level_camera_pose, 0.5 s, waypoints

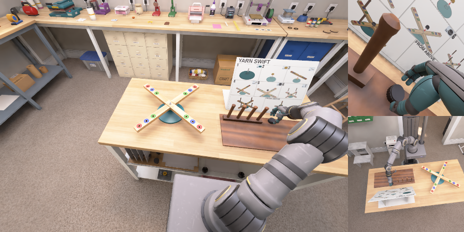R 559 602 453, 0 100 0, 26 0 97, 45, tips 13 10 104, 20 68 105, 6 68 105. Base. Head 8 52. Camera 643, 0 79 62, 100 0 0
R640650363500600500526500597045t500500500i500500500m500500500 B500500500 E500500

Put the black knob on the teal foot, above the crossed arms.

R640655363499600500526500597028t500508500i500490500m500490500
